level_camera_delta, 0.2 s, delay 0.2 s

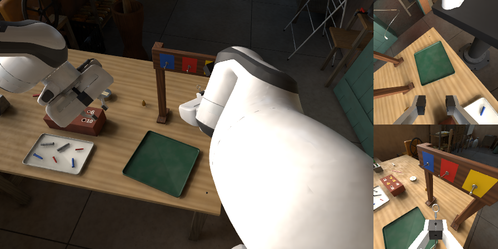R 68 490 481, -45 44 78, 86 -2 51, 0. L -242 539 447, 60 76 -24, -65 29 -71, 30. Camera 822, 3 80 60, 100 -4 0

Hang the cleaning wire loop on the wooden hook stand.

R532487538505520521499 L500500500
